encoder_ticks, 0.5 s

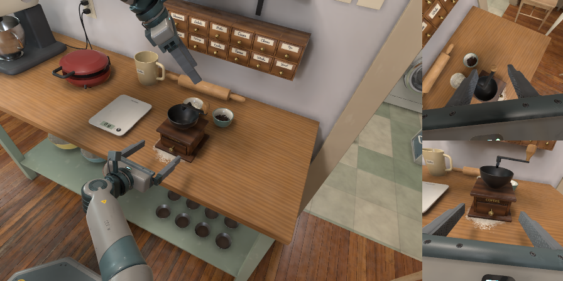R joints 70 12 -106 109 -11 -57 -88, 605 202 977, 68 66 -31, 69 -72 0, 128. L joints -46 141 47 101 -84 49 49, 732 256 1229, 54 -9 -84, -15 -99 1, 70. Torso joints 782. Camera 536 -337 1606, 29 62 -72, 94 -34 8
2840,2181,845,3284,1918,1404,1043,128,1529,3655,2578,3201,1091,2603,2607,70,782

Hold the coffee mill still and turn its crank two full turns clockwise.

2847,2195,845,3320,1924,1384,1038,128,1545,3651,2585,3202,1109,2620,2595,70,782
